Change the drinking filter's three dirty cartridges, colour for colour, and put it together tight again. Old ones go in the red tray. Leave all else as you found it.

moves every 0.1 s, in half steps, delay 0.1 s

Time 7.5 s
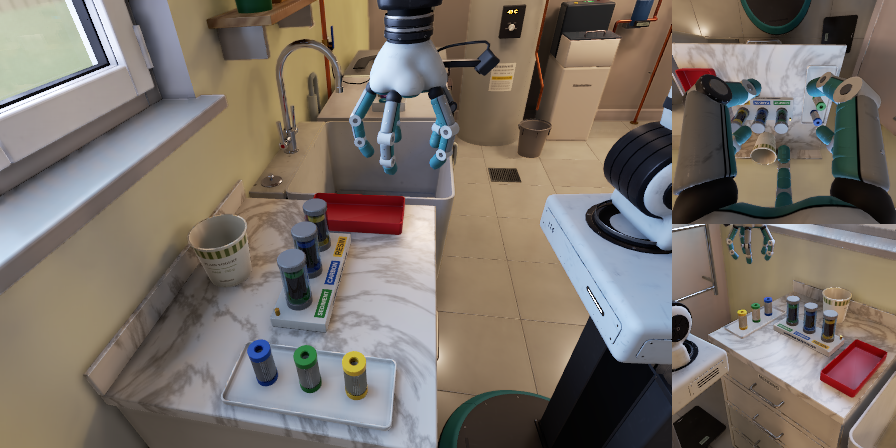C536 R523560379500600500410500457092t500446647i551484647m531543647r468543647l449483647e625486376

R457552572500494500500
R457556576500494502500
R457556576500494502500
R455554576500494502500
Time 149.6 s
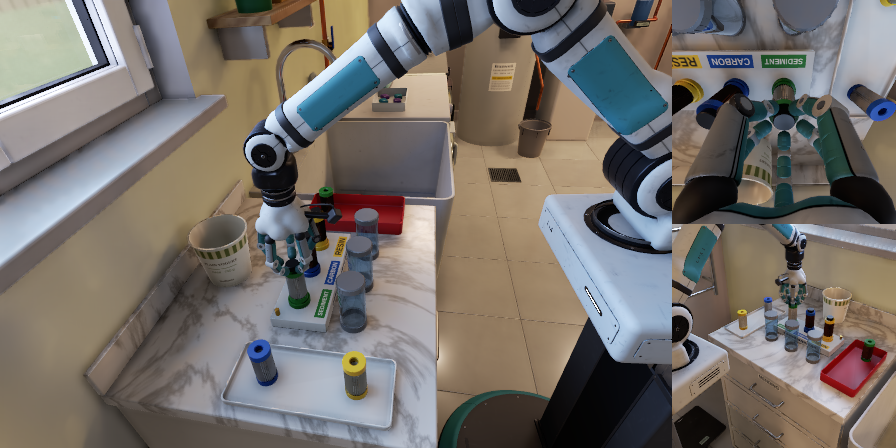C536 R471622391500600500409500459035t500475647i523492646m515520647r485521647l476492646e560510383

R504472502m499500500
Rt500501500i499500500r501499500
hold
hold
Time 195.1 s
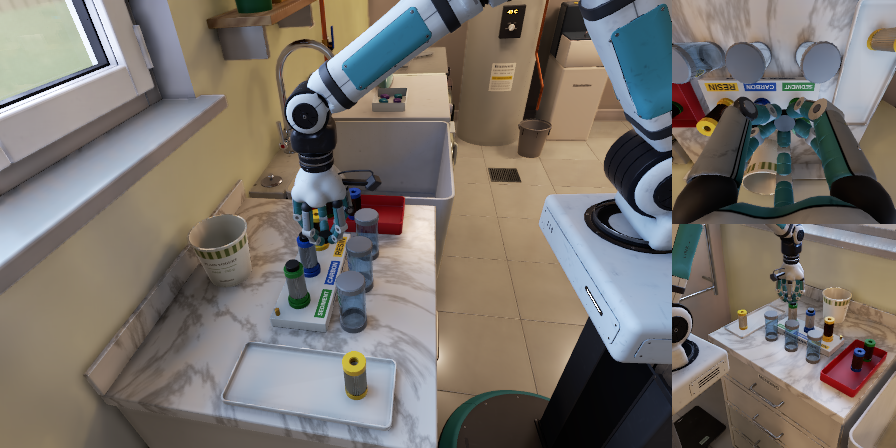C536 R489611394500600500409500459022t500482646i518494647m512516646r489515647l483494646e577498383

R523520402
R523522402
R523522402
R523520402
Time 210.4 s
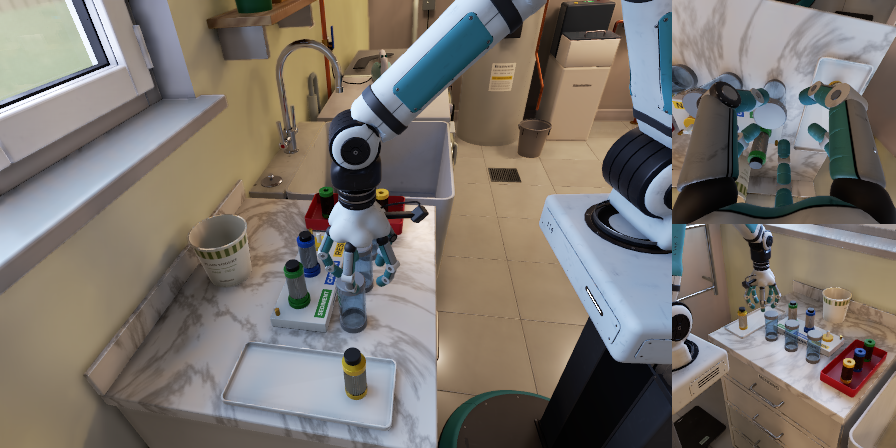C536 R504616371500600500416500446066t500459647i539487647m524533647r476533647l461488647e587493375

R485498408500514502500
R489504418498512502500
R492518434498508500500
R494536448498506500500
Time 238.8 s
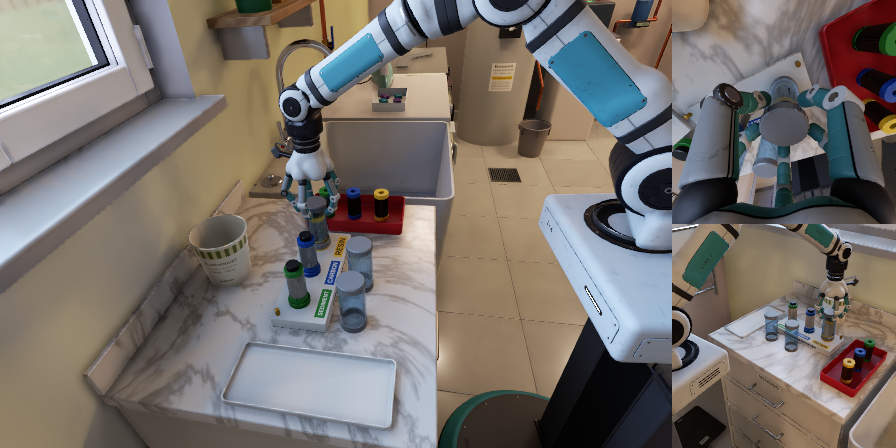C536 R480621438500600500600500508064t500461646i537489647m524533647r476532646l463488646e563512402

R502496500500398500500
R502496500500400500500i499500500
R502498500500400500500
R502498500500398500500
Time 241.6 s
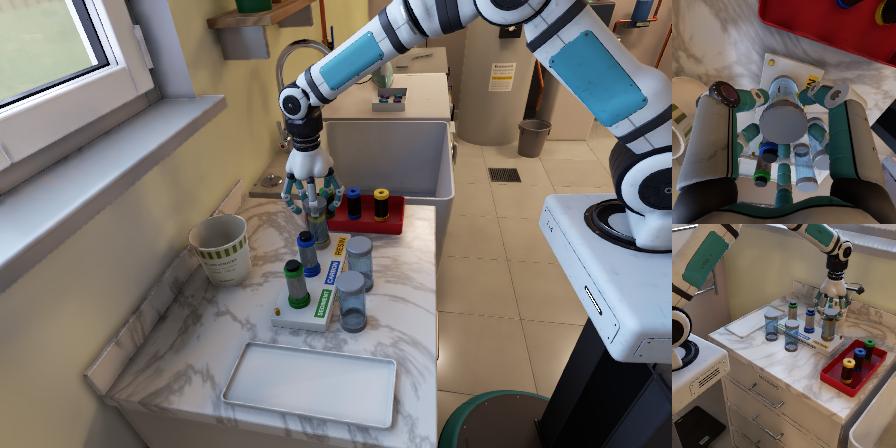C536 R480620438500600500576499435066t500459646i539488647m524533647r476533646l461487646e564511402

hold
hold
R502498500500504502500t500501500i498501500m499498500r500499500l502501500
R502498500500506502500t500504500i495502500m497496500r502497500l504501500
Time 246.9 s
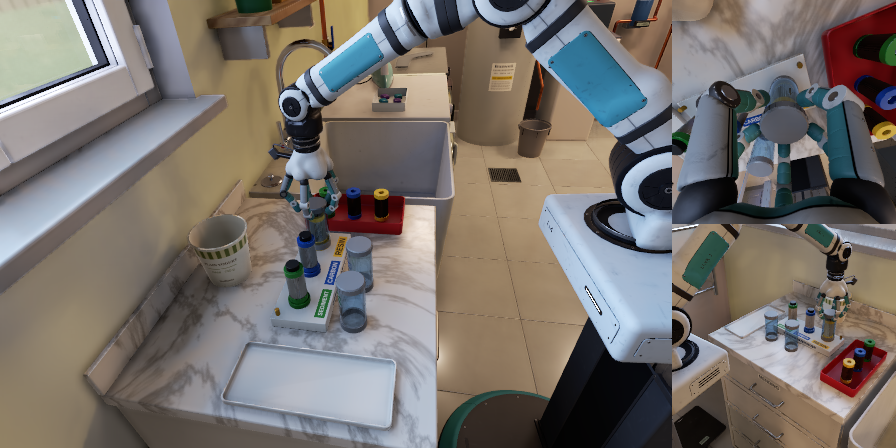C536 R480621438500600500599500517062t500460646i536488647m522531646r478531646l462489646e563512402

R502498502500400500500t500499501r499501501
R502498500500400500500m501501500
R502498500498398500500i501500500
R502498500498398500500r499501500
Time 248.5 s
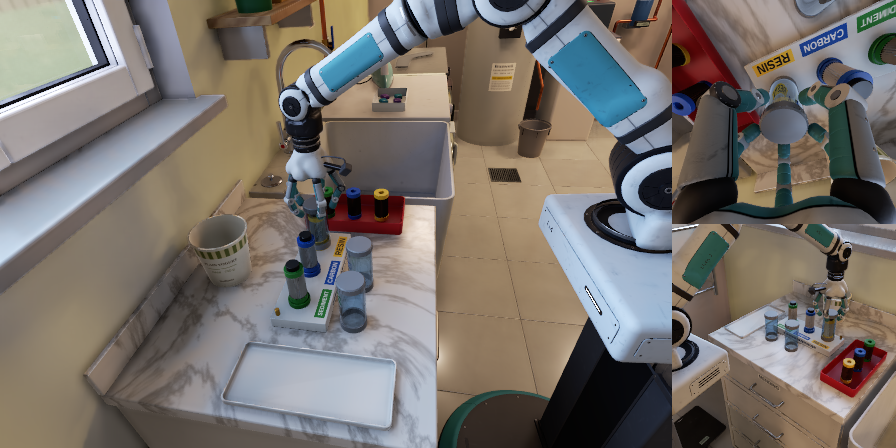C536 R480621438500600500401500487066t500459647i539488647m524533646r476533647l462488646e563512402

R502498500500398500500
R502498500500400502500
R504498500500400502500
R504498500500398500500
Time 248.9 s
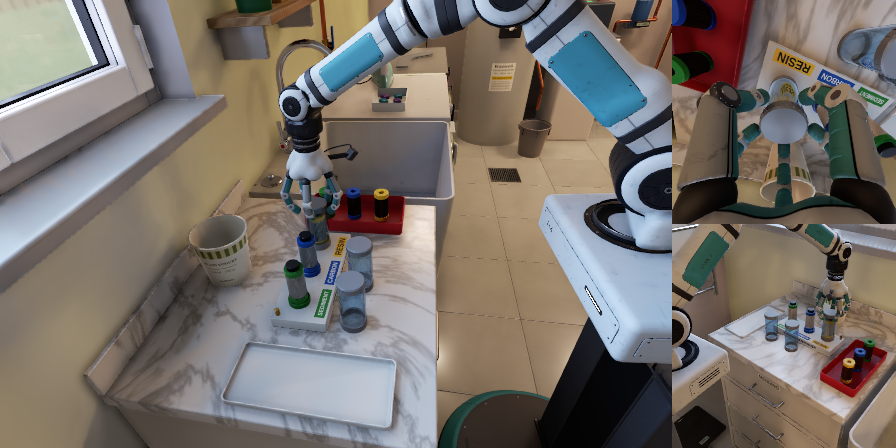C536 R480621438500600500439500421066t500459647i539488647m524533646r476533647l462488646e563512402

R502498500500398500500
R502498500500398500500
R502498500500400500500
R502498500500400500500
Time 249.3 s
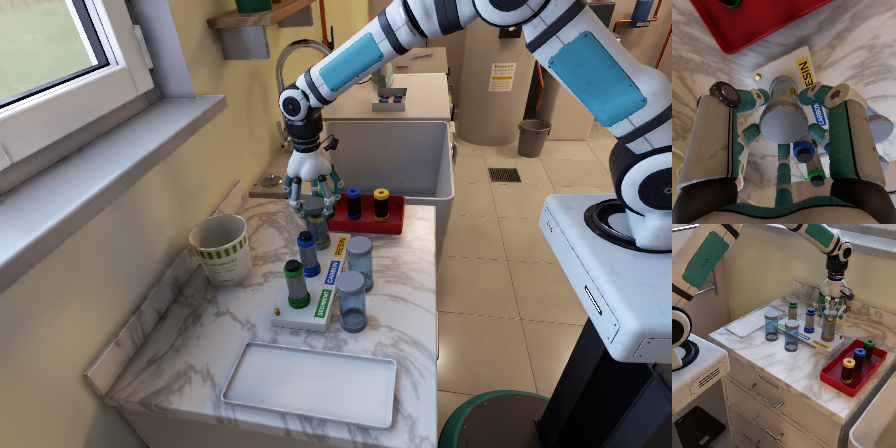C536 R480621438500600500512500401066t500459647i539488647m524533646r476533647l462488646e563512402

R502498500500398502500
R502498500500398502500
R504498500500426500500
R504498500500468500500
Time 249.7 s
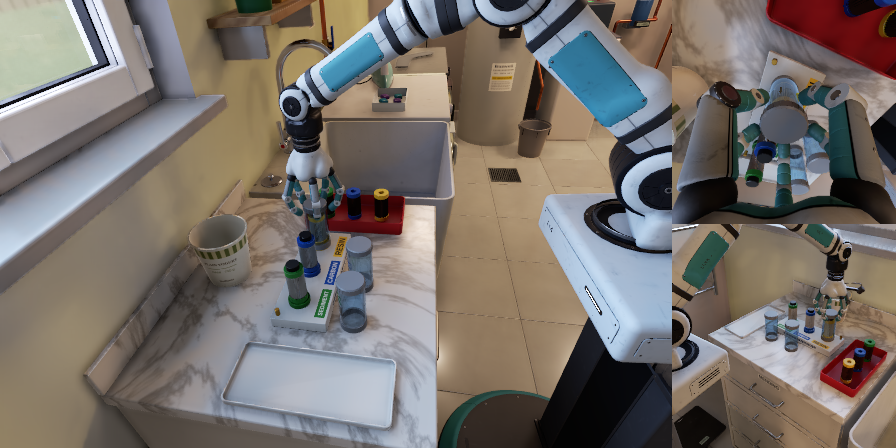C536 R480621438500600500576500435066t500459647i539488647m524533646r476533647l462488646e563512402

hold
hold
R502498500500502500500t500502500i498501500m499499500r501498500l501500500
R502498500500504500500t500505500i495501500m497497500r503496500l504501500
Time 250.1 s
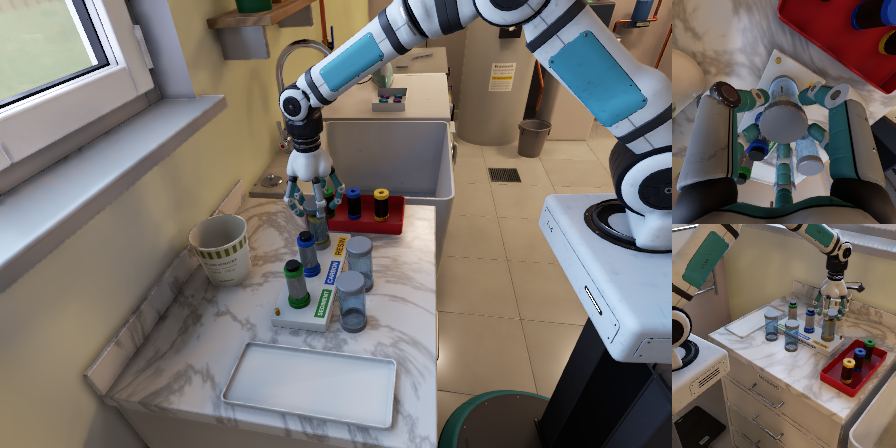C536 R480621438500600500581500441066t500459647i539488647m524533646r476533647l462488646e563512402

R502498500500506500500
R502498500500510500500t500505500i495501500m497497500r503496500l504501500
R502498500500530500500t500505500i495502500m498496500r503496500l504501500
R502500500500554500500t500501500i495502500m498496500r503496500l504501500
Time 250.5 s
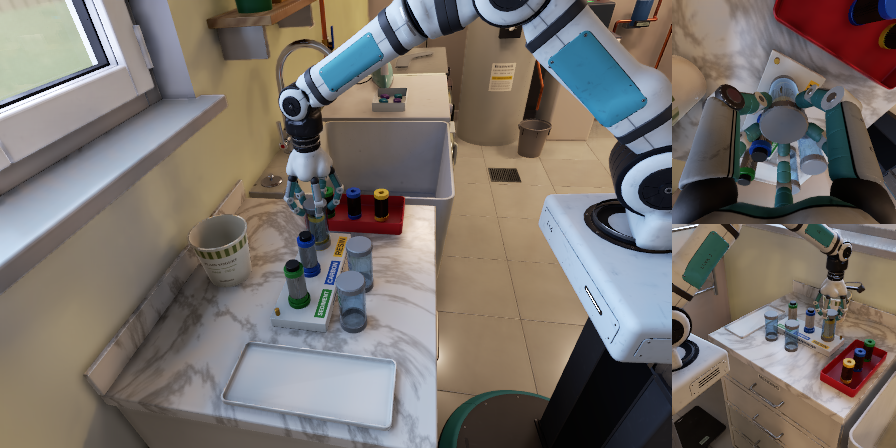C536 R480621438500600500576500435056t500464647i534488647m521529646r479529647l465489646e563512402

R504500500500578500500t500499500i500501500m499499500r500499500l500499500
R504500500500596500500t500513495i483506493m490486494r510485493l516505494
R502500500500604500500t500526487i467511481m480473482r520472481l532510482
R502500500500606500500t500534480i457515469m474465471r527463469l543514470
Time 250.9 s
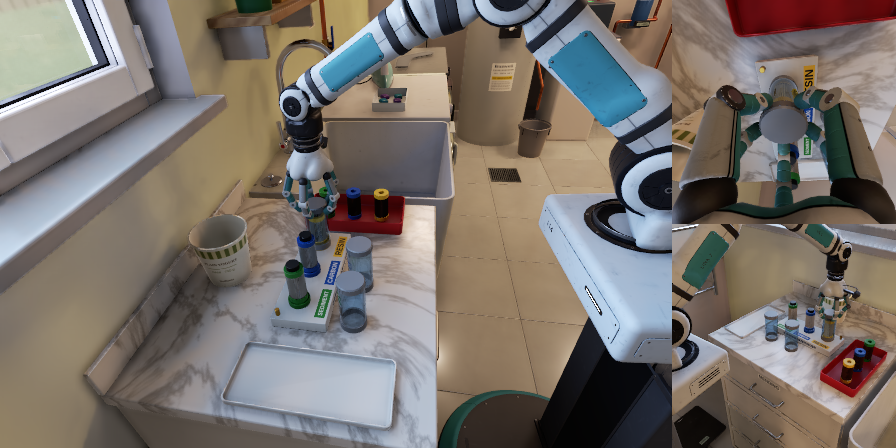C536 R480621438500600500523500403052t500466646i532489647m520527646r480528647l467489646e563512402

R502498500500606500500t500533481i459514470r526464470l542513471
R502496500500604500500t500532482i459514471m475466472l541513472
R502496500500604500500
R502496500500606500500r524463471
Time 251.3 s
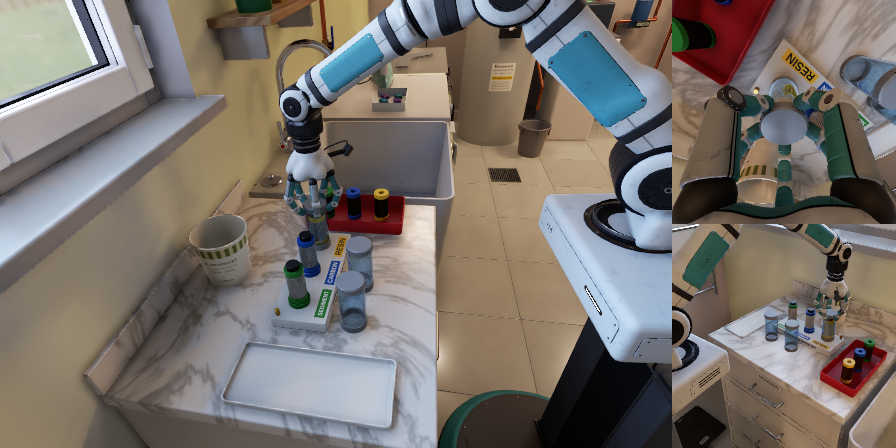C536 R480621438500600500446500416050t500467646i531489646m520526646r481528646l468490645e563512402

R502496500500606500500
R502496500500604500500
R502496500500604500500
R502496500500606500500
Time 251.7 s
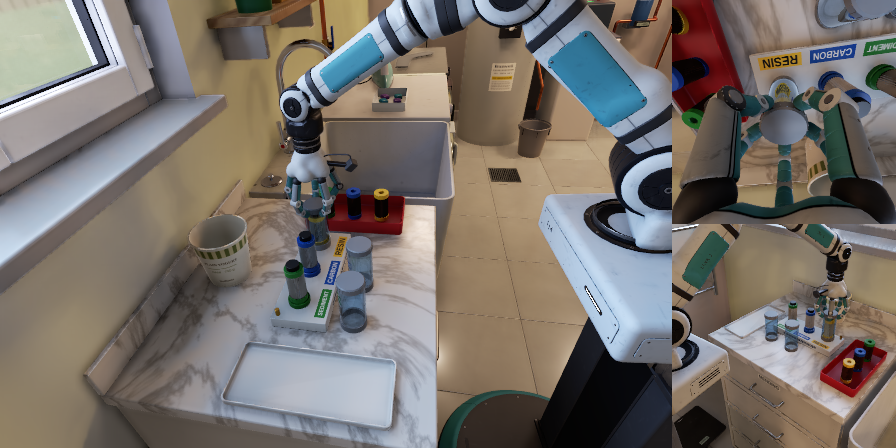C536 R480621438500600500402500480050t500467646i531489646m520526646r481528646l468490645e563512402

R502496500500606500500
R502496500500604500500
R502496500500604500500
R504496500500606500500
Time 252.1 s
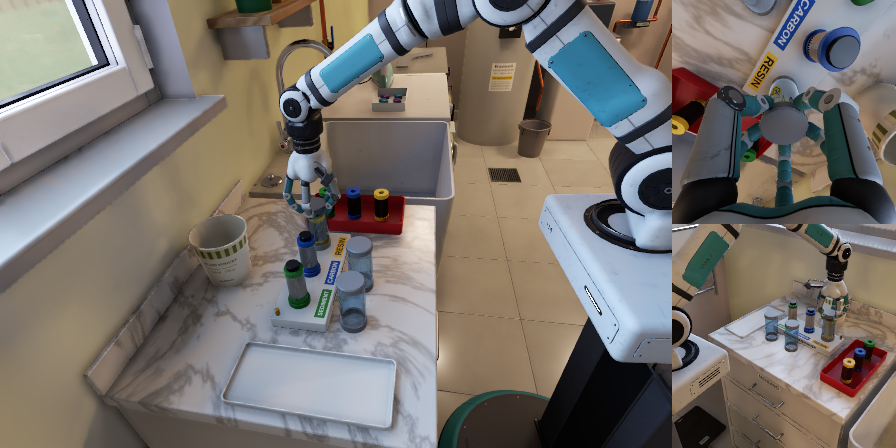C536 R480622438500600500418500557050t500467646i531489646m520526645r481528646l468490645e563512402

R504496500498606500500
R504496500498606500500
R504496500500604500500m474467472
R504496500500604500500
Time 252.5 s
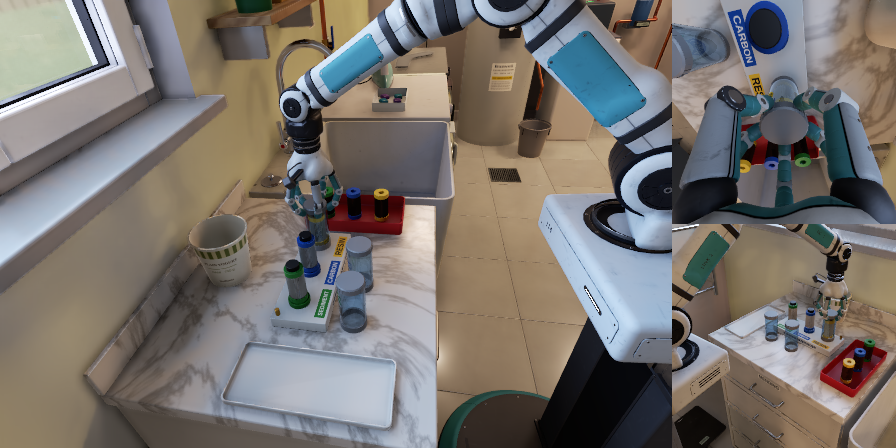C536 R480622438500600500484500599050t500467646i531490646m520526645r481528646l468490645e563512402

R504496500500606500500
R504496500500606500500
R504496500500604500500
R504496500498604500500r523462470
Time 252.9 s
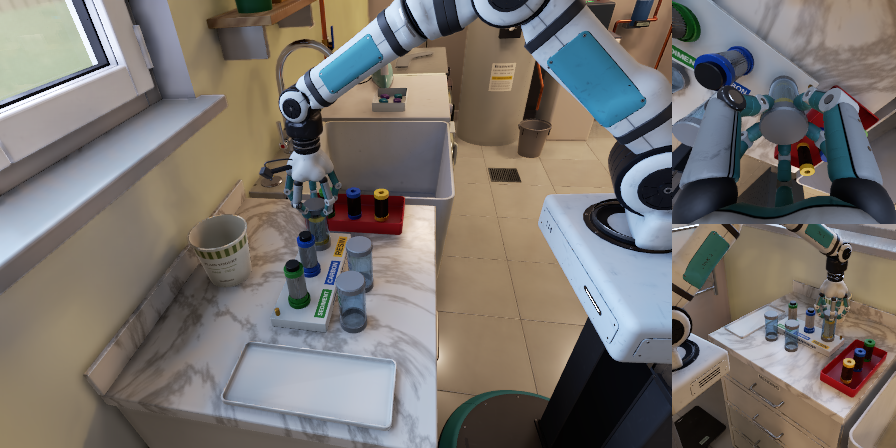C536 R480622438500600500560500580050t500467646i531490646m519527645r481528646l468490645e563512402

R504496500498606500500
R504496500500606500500
R504496498500606500500
R504496498500598500500
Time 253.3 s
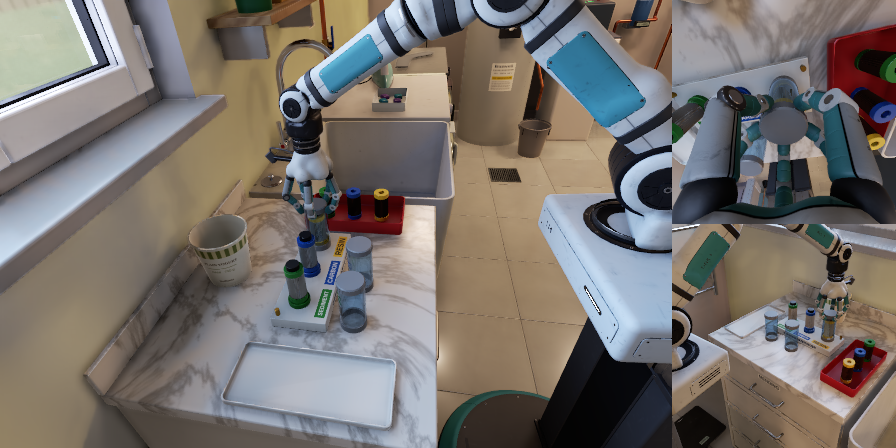C536 R480622439500600500599500513050t500467646i530490646m519527645r480527646l468490645e563512402

R504496498500560500500
R502496498500520500500
hold
R504496498500500500500
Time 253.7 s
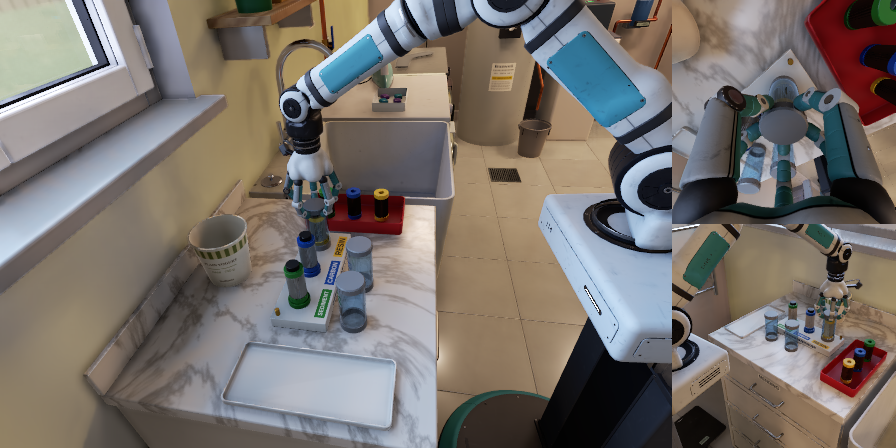C536 R480622439500600500597500476050t500467646i530490646m519527645r480527646l468489645e563512402

hold
Rt500524488i467510481m480473481r519470480l533511481
R502496498500498500500t500509497i488504496m492490496r507489496l512504496
R502496498500496500500t500499500i500500501m500500501r500500501l500500501
R502498498500494500500i501500500m500501500r500501500l499500500
Rm500500499r500500499
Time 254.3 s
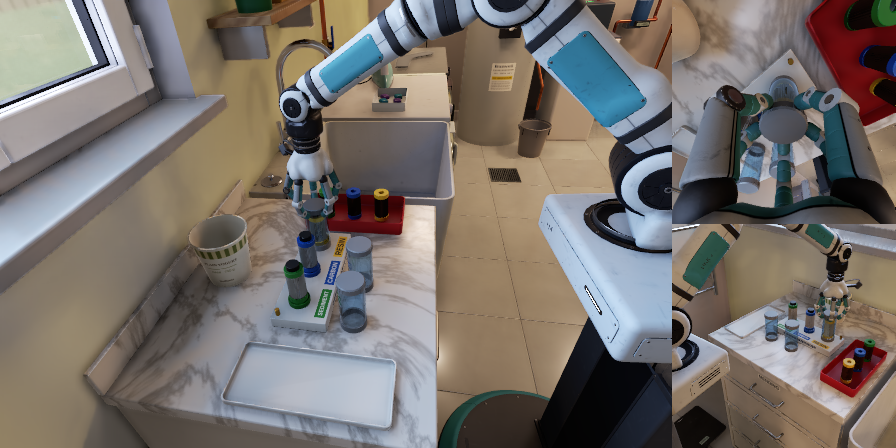C536 R480622438500600500597500477053t500465646i532489647m520528647r479528647l466489647e563512402

Rt500500499i500500499m500500499r500500499l500500499
R504498500500496500500t500498499i501499499m501501499r499502499l498500499
R504498500500480500500t500496499i503499499m502503499r498503499l496499499
R502498500500462500500t500496500r498503500
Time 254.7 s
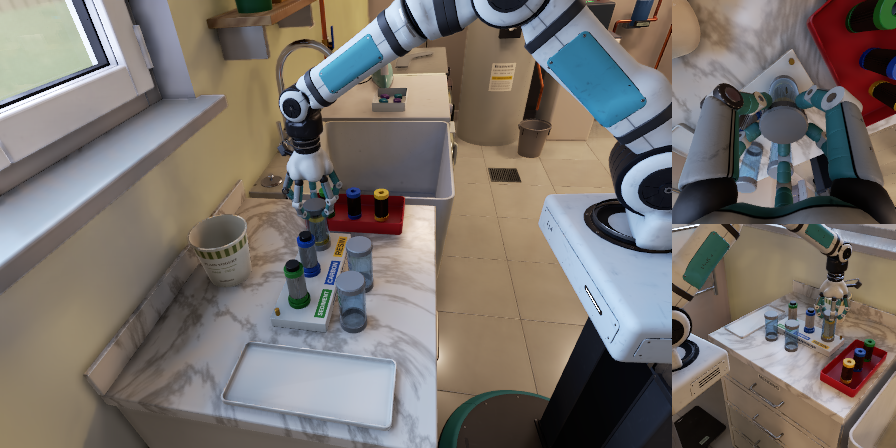C536 R480622438500600500598500481057t500463645i534489646m521529646r479530646l465488646e563512402

R502498500500434502500t500498500m501502500r499502500l498500500
R502498500500410502500t500499501i503499501m501501501r499501501l499500501
R502498500500402500500m501501501l499500501
R502498500500400500500t500499501m502501501r499501501
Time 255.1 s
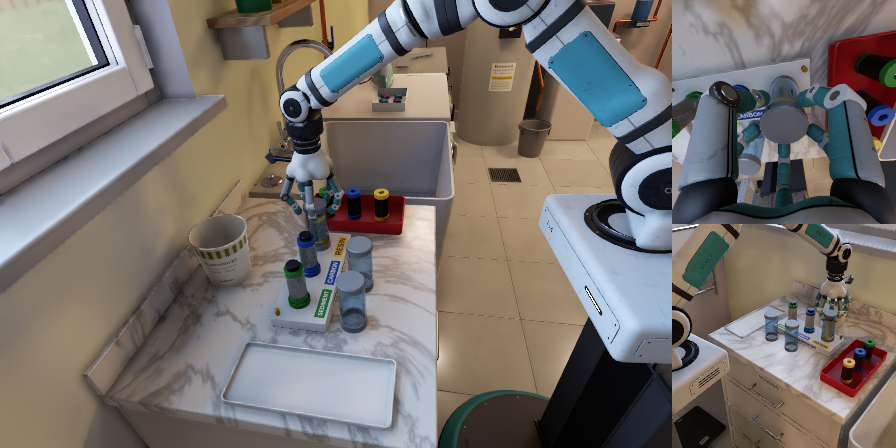C536 R480622438500600500593500536063t500460646i537488646m522532646r477532646l462488646e563512402

R502498500500398500500
R504498500500398500500
R504498500500398500500i501500500
R502498500500398500500
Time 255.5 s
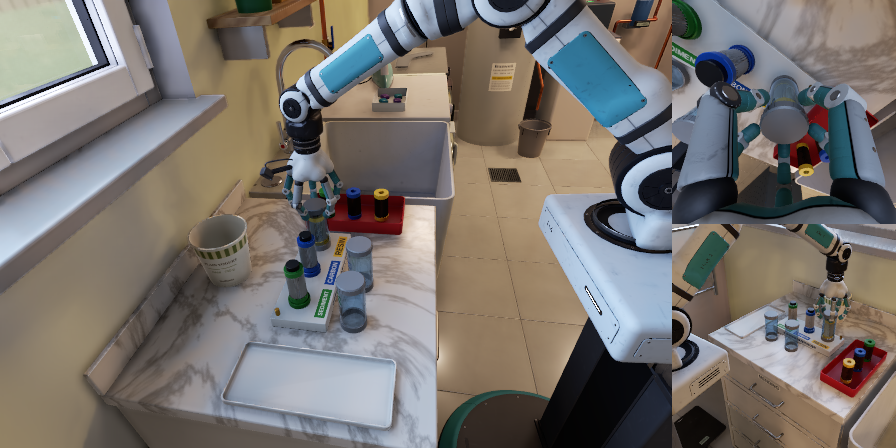C536 R480622438500600500541500591065t500460646i538488647m524532646r476533647l462488646e563512402

R502498500500400500500
R502498500500400500500
R502498500500398500500
R502498500500398500500
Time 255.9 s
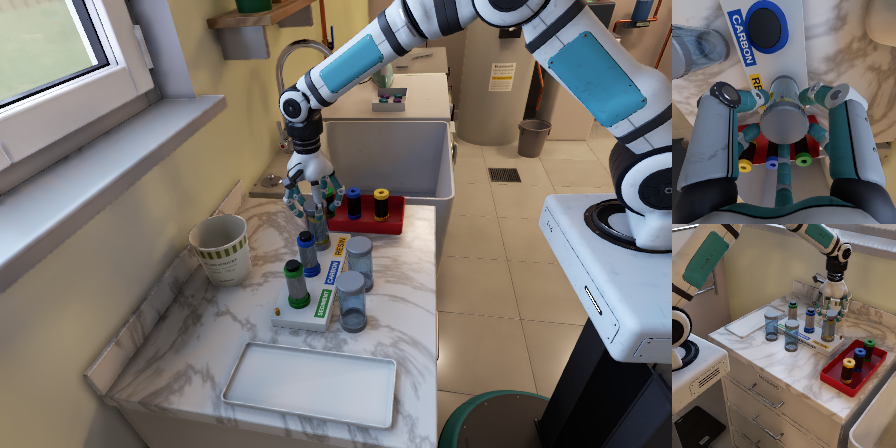C536 R480622438500600500466500594065t500460646i539488647m524532646r476533647l462488646e563512402

R502498500498400500500
R502498500498400500500
R502498500500398500500
R504498500500398500500
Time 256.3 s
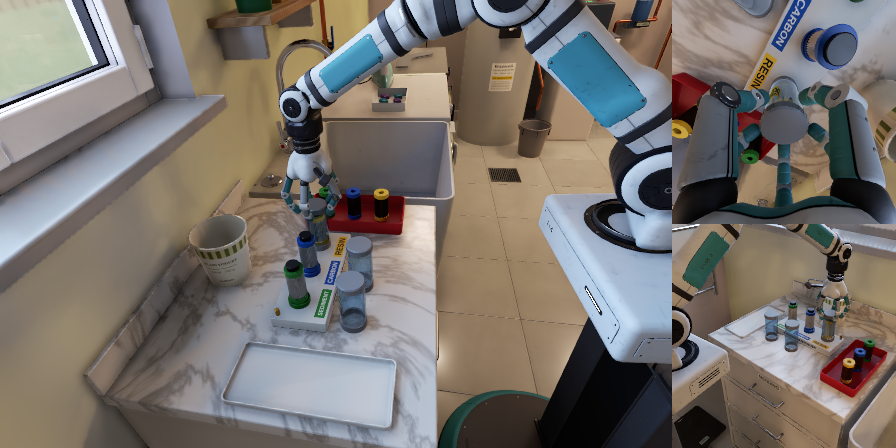C536 R480622438500600500410500543065t500460646i539488647m524532646r476533647l462488646e563512402

R504498500500398500500
R502498500500398502500
R502498500500400502500
R502498500500400500500
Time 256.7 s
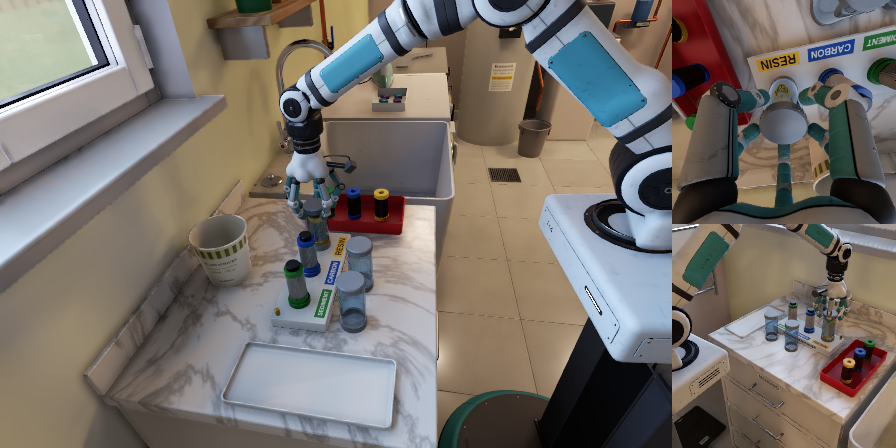C536 R480622438500600500405500467065t500460646i539488647m524532646r476533647l462488646e563512402

R502498500500398500500
R502498500500398500500
R502498500500398500500
R502498500500398500500
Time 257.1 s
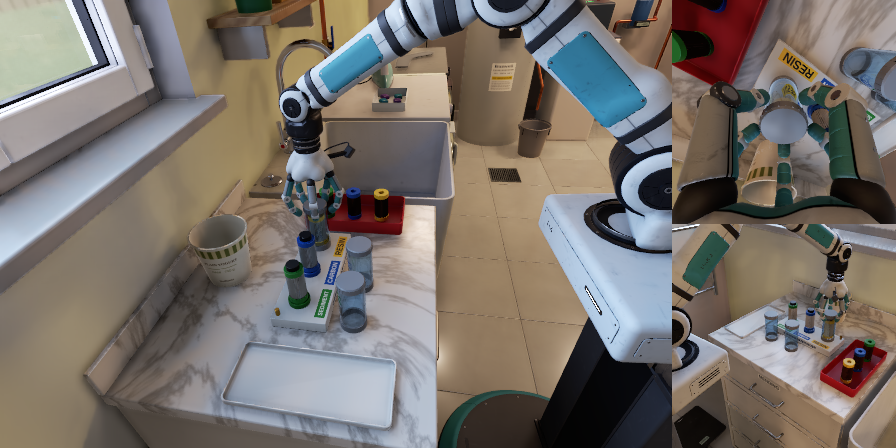C536 R480622438500600500455500411065t500460646i539488647m524532646r476533647l462488646e563512402

R502498500500400502500
R504498500500400502500
R504498500500398500500
R502498500500398500500
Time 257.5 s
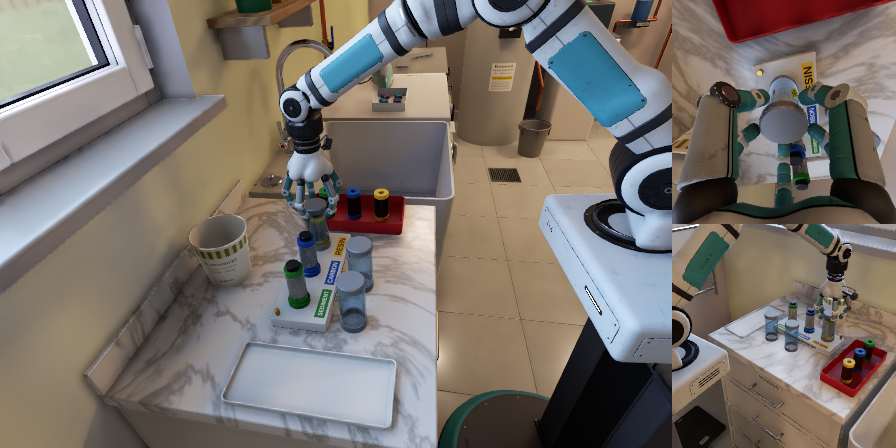C536 R480622438500600500531500405065t500460646i539488647m524532646r476533647l462488646e563512402

R502498500500400500500
R502498500500426502500
R502498500500466502500
hold
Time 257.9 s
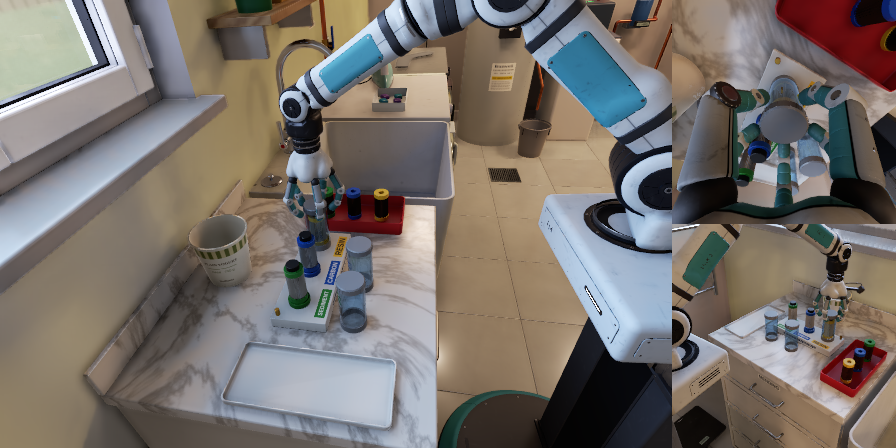C536 R480622438500600500580500441065t500460646i539488647m524532646r476533647l462488646e563512402

hold
R502498500500504500500t500502500i498500500m499499500r502498500l501500500
R502498500500506500500t500505500i495501500m497497500r503495500l504501500
R502498500500506500500
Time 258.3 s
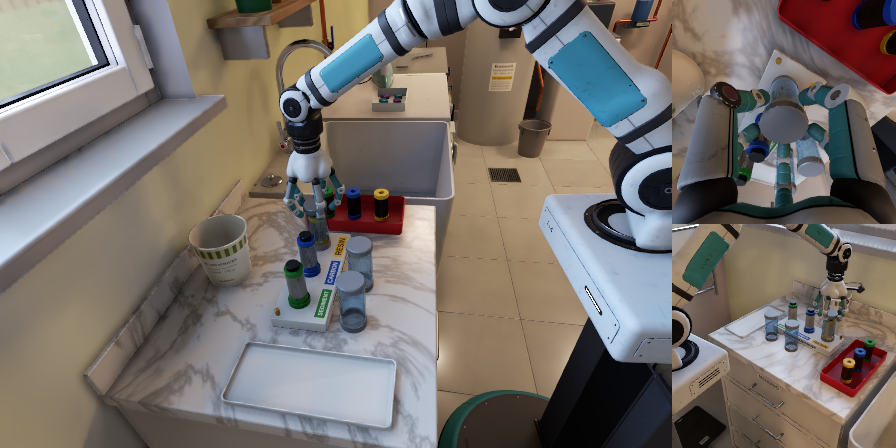C536 R480622438500600500580500440063t500461646i538488647m524532646r477532647l462488646e563512402

R504498500500510500500t500505500i495502500m497497500r503495500l504501500
R504498500500530500500t500505500i495502500m498496500r503495500l504501500
R502498500500552500500t500499500i495502500m498496500r501499499
R502500500500574500500t500499499i500500499m501500500r500500499l501500500
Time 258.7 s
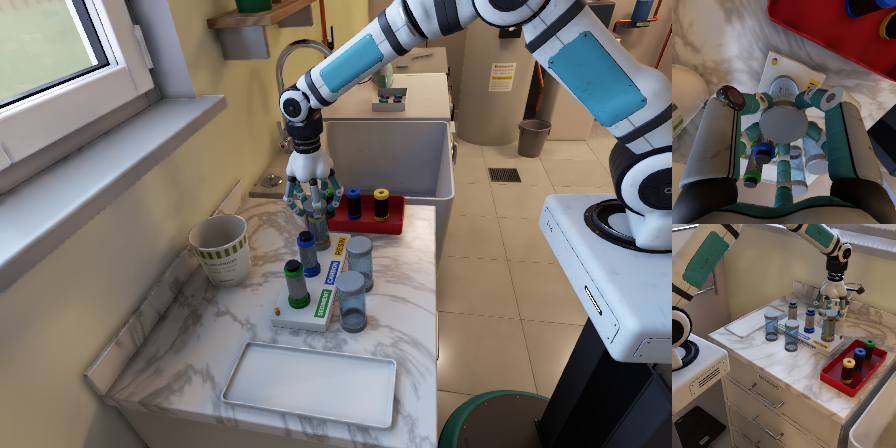C536 R480621438500600500569500427054t500465647i533489647m521529647r479528647l466489646e563512402

R502500500500590500500t500513495i483506493m490486494r512484492l516505494
R502500500500594500500t500526488i467511481m480473482r521470481l532510483
R502498500500596500500t500534481i457515470m474464471r527462469l542514471
R502498500500596500500m474465471l541513472
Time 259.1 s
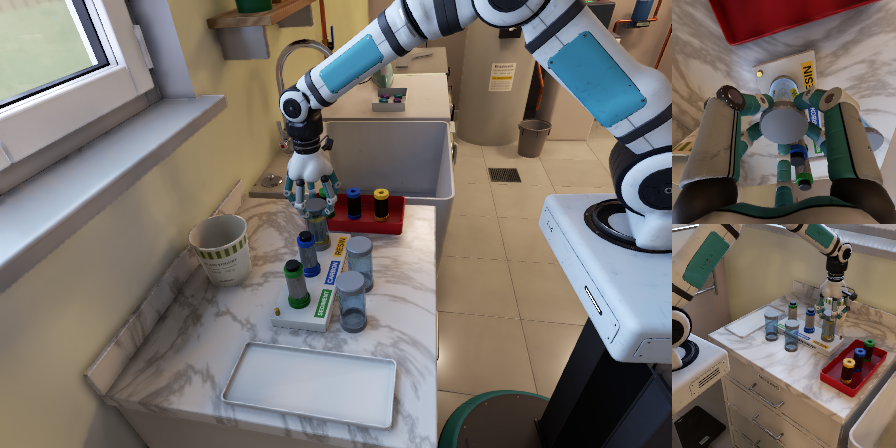C536 R480622438500600500509500400051t500467646i531489646m520527646r481527646l468490646e563512402

R502498500500596500500t500532482
R504496500500596500500
R504496500500596500500
R502496500500596500500
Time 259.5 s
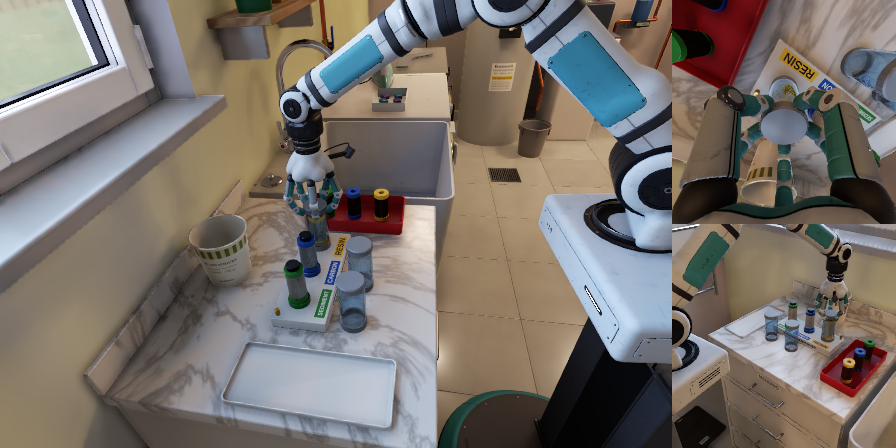C536 R480622438500600500440500420050t500467645i531489646m520526646r481527646l469490646e563512402

R502496500500596500500
R502496500500596500500
R502496500500596500500
R502496500500596500500
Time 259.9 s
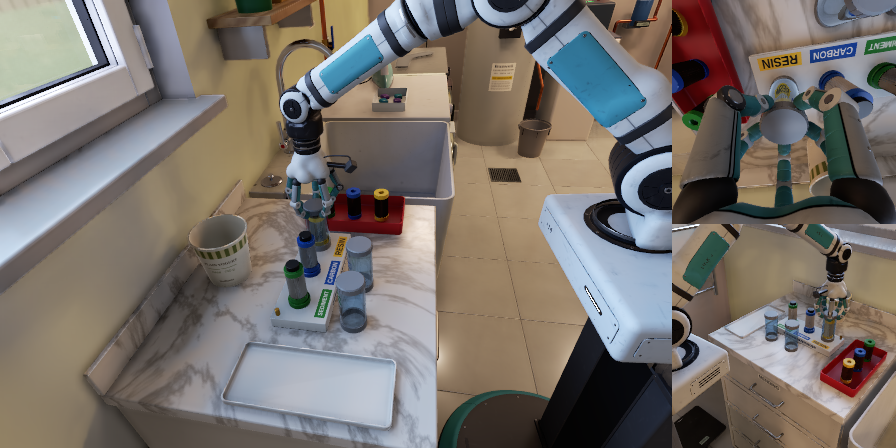C536 R480622438500600500402500481050t500467645i531489646m520526646r481527646l469490646e563512402

R502496500500592500500
R502496500500570500500
R504496500500548500500
R504496500500538500500
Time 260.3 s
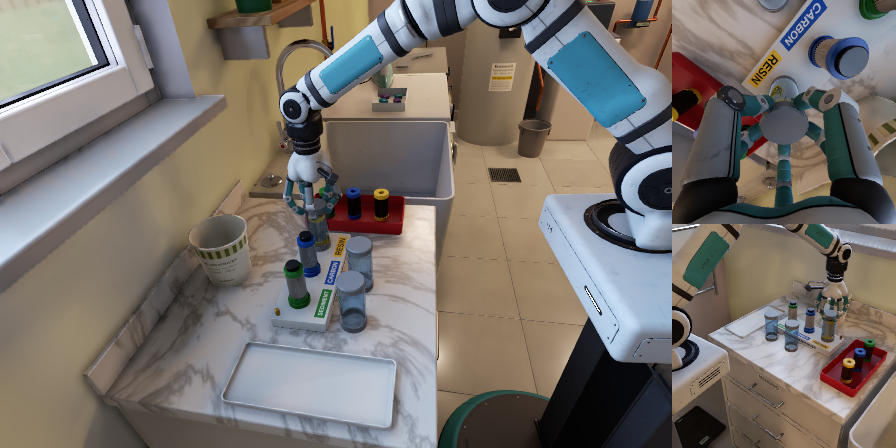C536 R480622438500600500408500540050t500467645i531489646m520526646r481527646l469490646e563512402

R502496500500536500500m473466472
R502496500500536500500
R504496500500536500500
R502496500500536500500
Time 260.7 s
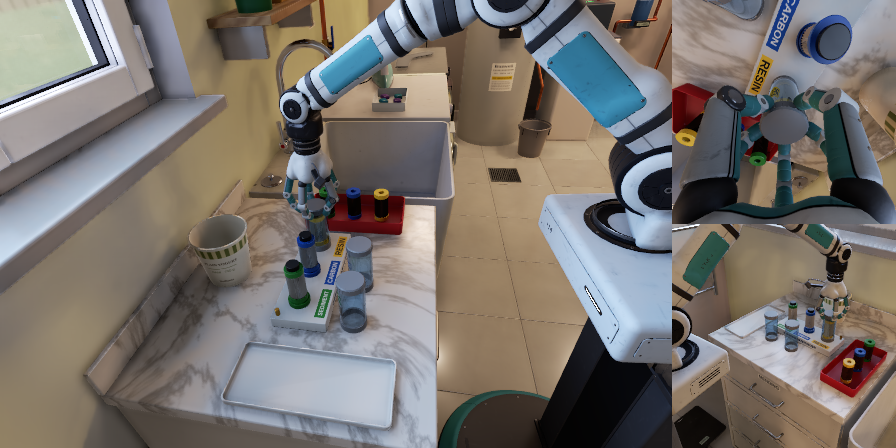C536 R480622438500600500423500564050t500467645i531489646m520527646r481527646l469490646e563512402

R502496500500536500500
R504496500500536500500
R504496500500534500500
R502496500498534500500
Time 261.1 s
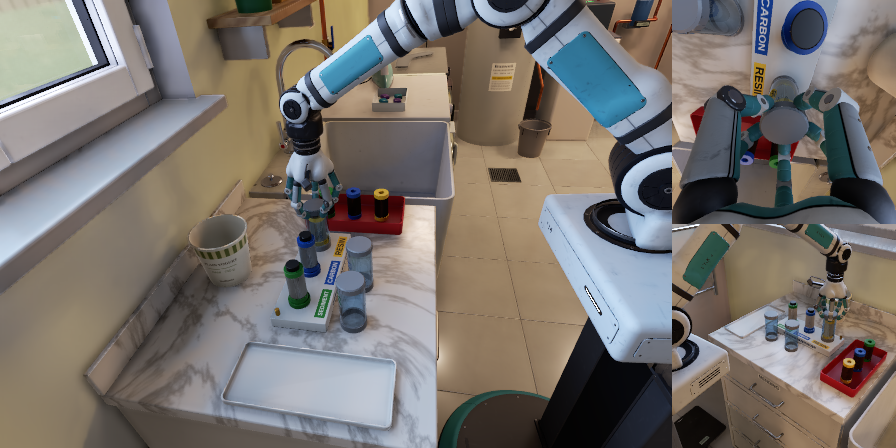C536 R480622438500600500444500583050t500467645i531489646m520527646r481527646l469490646e563512402

R502496500498536500500
R504496500500536500500
R504496500500536500500
R502496500500536500500
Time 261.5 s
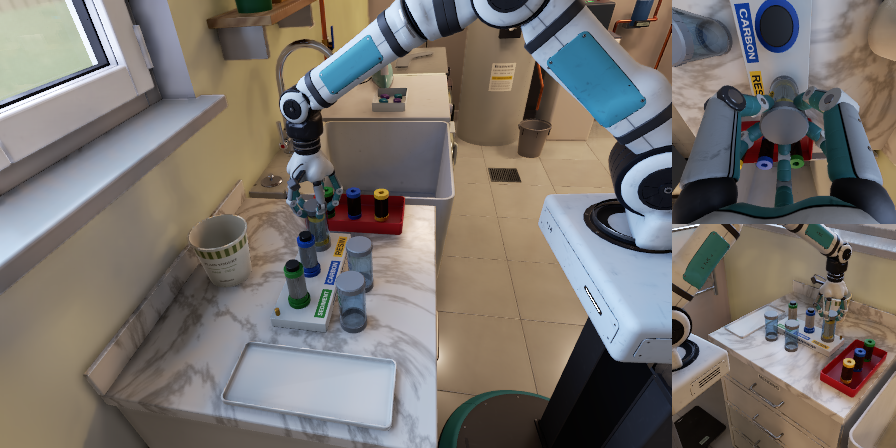C536 R480622438500600500468500595050t500467645i531489646m520527646r481527646l469490645e563512402

R502496500500536500500
R504496500500536500500
R502496500500536500500i459516471m472467472r527463470l540511473
R502496500500536500500
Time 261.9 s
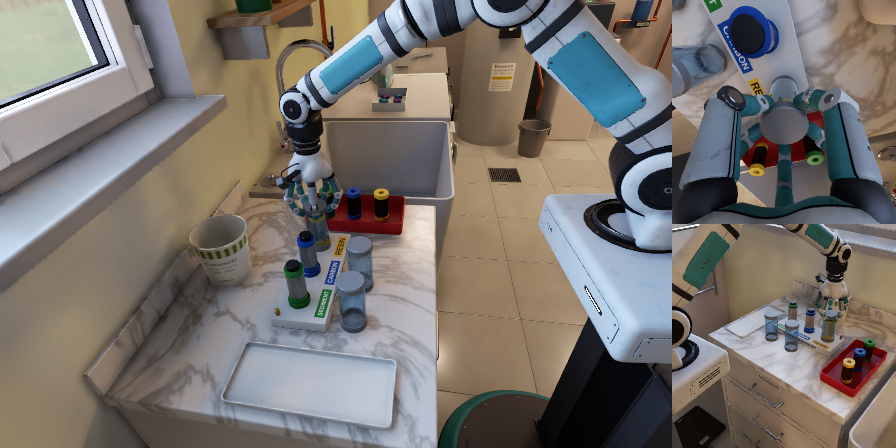C536 R480622438500600500495500600050t500467645i531488646m521526646r482527646l469491645e563512402

R502496500500536500500
R502496500500528500500
R502496500500518500500
R502496500500514500500
